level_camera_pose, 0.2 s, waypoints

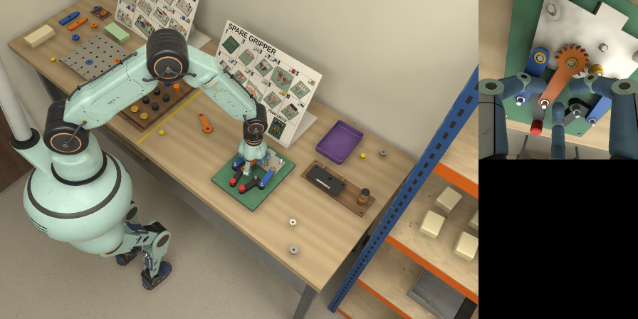R 47 1292 831, -2 100 -2, 67 0 -74, 33, tips 0 -26 132, 21 12 132, -21 12 132. Base. Camera 1322, 0 83 55, 100 0 0
R512823458498600498567500426033t500500500i500500500m500500500 B500500500

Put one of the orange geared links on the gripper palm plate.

R512823458498600498567500426036t500499500i502501500m499501500
